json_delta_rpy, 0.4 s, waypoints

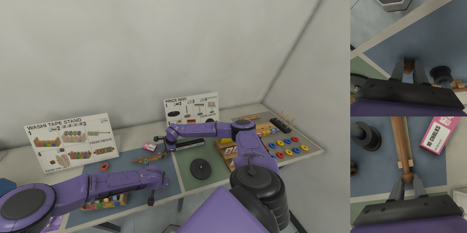R 489 -264 828, 9 24 -97, 93 -37 0, 26. L 358 -146 817, 13 -22 -97, 87 49 0, 27. Base. Head -38 42. Camera 116 -51 1538, 59 -45 -67, -61 -79 0

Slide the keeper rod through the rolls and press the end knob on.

{"right": {"position": {"x": 0.0, "y": 0.0, "z": 4.0}, "rotation": {"roll": 0.3, "pitch": -0.4, "yaw": -0.2}, "grip": 0.18}, "left": {"position": {"x": 10.3, "y": 29.9, "z": 40.0}, "rotation": {"roll": 0.0, "pitch": 0.0, "yaw": -6.2}, "grip": 0.18}, "base": {"forward": 0.1, "left": 0.0, "turn_left": 0.0}, "head": {"pan": 0.1, "tilt": 0.0}}
